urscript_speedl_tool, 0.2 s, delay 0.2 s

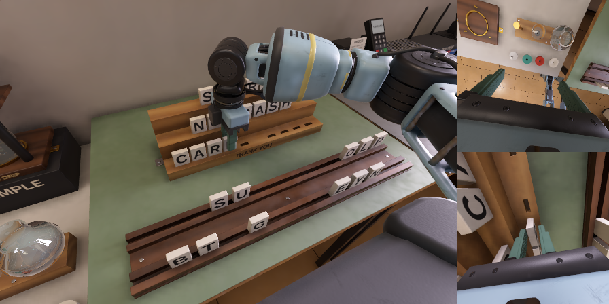R 1 374 397, -1 100 0, 40 0 -92, 24. L -463 174 21, 0 100 0, 91 0 41, 110. Base. Head -24 46. Camera 1291, 0 72 69, 100 0 0

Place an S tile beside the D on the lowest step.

speedl(in_tool([-0.052, 0.085, -0.132, 0.00, 0.00, 0.00]), a=5) # right
rq_move(199) # right
speedl(in_tool([0.000, 0.000, 0.000, 0.00, 0.00, 0.00]), a=5) # left
rq_move(0) # left
set_base([0.000, 0.000, 0.00])
set_head([0.00, 0.00])
